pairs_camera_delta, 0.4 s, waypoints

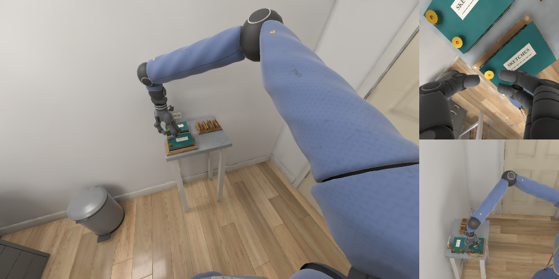R -243 -23 824, 0 75 66, 88 31 -35, 33, tips 0 -29 159, 15 27 160, -15 27 159. Base. Camera 588, 0 -76 -65

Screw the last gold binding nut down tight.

position x=+7 y=-43 z=-62 rotation rx=-0.1 ry=+0.2 rz=+0.0 grip=+2 thumb thumb_x=+0 thumb_y=-1 thumb_z=+0 index index_x=+0 index_y=+1 index_z=+0 middle middle_x=+0 middle_y=+1 middle_z=+0 | base forward=+0 left=+0 turn_left=+0.0
